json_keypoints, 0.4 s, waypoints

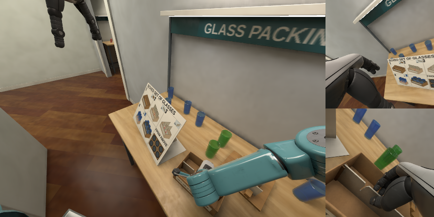R 372 -80 66, 6 -1 -100, 90 -43 5, 14, tips 15 33 125, 21 61 125, 4 61 126. L 397 329 573, 0 0 -100, -100 0 0, 96, tips 15 12 123, 21 -106 124, 4 -106 125. Base. Camera 123 24 618, 75 22 -63, 28 -96 0
{"right": {"points": [365.1, -79.1, 185.7, 356.7, -73.0, 65.0, 387.0, -87.5, 66.8], "thumb": [15.1, 32.5, 124.7], "index": [21.4, 61.2, 125.5], "middle": [3.8, 61.2, 125.7]}, "left": {"points": [397.4, 329.3, 693.2, 339.2, 329.2, 573.2, 455.2, 329.2, 573.1], "thumb": [15.2, 12.0, 123.1], "index": [21.2, -105.7, 124.2], "middle": [4.1, -106.2, 125.3]}, "base": [0.0, 0.0, 0.000]}

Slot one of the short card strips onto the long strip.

{"right": {"points": [380.0, -117.6, 237.7, 370.1, -113.1, 117.0, 401.1, -127.8, 118.8], "thumb": [15.1, 32.3, 124.8], "index": [21.4, 61.4, 125.5], "middle": [3.8, 61.3, 125.7]}, "left": {"points": [396.4, 329.0, 693.6, 338.4, 329.0, 573.6, 454.4, 329.1, 573.5]}, "base": [0.2, -0.2, 0.000]}
